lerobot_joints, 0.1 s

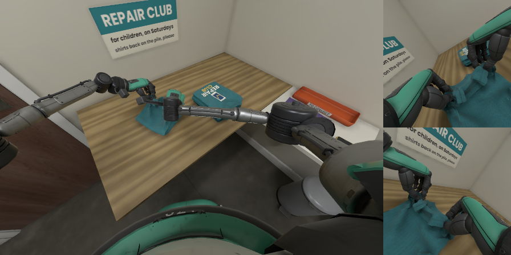R joints 65 21 -84 95 5 -78 100, 568 16 100, 36 13 -92, 91 -28 32, 1, tips 14 40 125, 16 56 126, 4 56 125, -12 49 121, -27 51 110. L joints 73 37 -82 65 121 -33 -48, 641 105 100, 12 -32 -94, -63 71 -33, 1, tips 15 -40 124, 21 -54 127, 4 -57 125, -12 -48 121, -28 -50 110. Torso joints 289. Base. Head -9 49. Camera 110 -11 534, 58 -10 -81, -15 -99 1
{"right_j1.pos": 65.0, "right_j2.pos": 21.3, "right_j3.pos": -84.0, "right_j4.pos": 95.4, "right_j5.pos": 5.5, "right_j6.pos": -78.3, "right_j7.pos": 100.4, "right_grip.pos": 1, "right_thumb_x.pos": 13.7, "right_thumb_y.pos": 39.6, "right_thumb_z.pos": 125.0, "right_index_x.pos": 16.5, "right_index_y.pos": 55.6, "right_index_z.pos": 126.4, "right_middle_x.pos": 4.0, "right_middle_y.pos": 56.2, "right_middle_z.pos": 124.6, "right_ring_x.pos": -12.3, "right_ring_y.pos": 48.6, "right_ring_z.pos": 121.2, "right_little_x.pos": -27.1, "right_little_y.pos": 51.0, "right_little_z.pos": 109.5, "left_j1.pos": 73.1, "left_j2.pos": 37.3, "left_j3.pos": -82.1, "left_j4.pos": 64.8, "left_j5.pos": 121.4, "left_j6.pos": -33.2, "left_j7.pos": -47.8, "left_grip.pos": 1, "left_thumb_x.pos": 15.2, "left_thumb_y.pos": -39.5, "left_thumb_z.pos": 124.1, "left_index_x.pos": 21.3, "left_index_y.pos": -54.1, "left_index_z.pos": 126.7, "left_middle_x.pos": 3.9, "left_middle_y.pos": -56.6, "left_middle_z.pos": 124.5, "left_ring_x.pos": -12.2, "left_ring_y.pos": -48.2, "left_ring_z.pos": 121.2, "left_little_x.pos": -28.0, "left_little_y.pos": -50.3, "left_little_z.pos": 109.6, "t1.pos": 288.9, "forward.pos": 0.0, "left.pos": 0.0, "turn_left.pos": 0.0, "pan.pos": -8.6, "tilt.pos": 49.3}

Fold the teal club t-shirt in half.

{"right_j1.pos": 63.9, "right_j2.pos": 22.2, "right_j3.pos": -84.6, "right_j4.pos": 93.0, "right_j5.pos": 2.8, "right_j6.pos": -74.6, "right_j7.pos": 101.7, "right_grip.pos": 0, "right_thumb_x.pos": 18.8, "right_thumb_y.pos": 71.6, "right_thumb_z.pos": 109.7, "right_index_x.pos": 19.8, "right_index_y.pos": 34.7, "right_index_z.pos": 117.7, "right_middle_x.pos": 4.4, "right_middle_y.pos": 50.7, "right_middle_z.pos": 122.0, "right_ring_x.pos": -12.3, "right_ring_y.pos": 48.5, "right_ring_z.pos": 121.1, "right_little_x.pos": -27.0, "right_little_y.pos": 51.1, "right_little_z.pos": 109.5, "left_j1.pos": 71.1, "left_j2.pos": 33.3, "left_j3.pos": -80.1, "left_j4.pos": 59.8, "left_j5.pos": 122.1, "left_j6.pos": -31.9, "left_j7.pos": -51.2, "left_grip.pos": 0, "left_thumb_x.pos": 18.8, "left_thumb_y.pos": -69.0, "left_thumb_z.pos": 110.1, "left_index_x.pos": 19.1, "left_index_y.pos": -32.0, "left_index_z.pos": 117.7, "left_middle_x.pos": 4.6, "left_middle_y.pos": -51.9, "left_middle_z.pos": 121.9, "left_ring_x.pos": -12.1, "left_ring_y.pos": -48.4, "left_ring_z.pos": 121.6, "left_little_x.pos": -27.9, "left_little_y.pos": -50.3, "left_little_z.pos": 109.6, "t1.pos": 288.8, "forward.pos": -0.1, "left.pos": -0.2, "turn_left.pos": 0.0, "pan.pos": -8.6, "tilt.pos": 49.3}
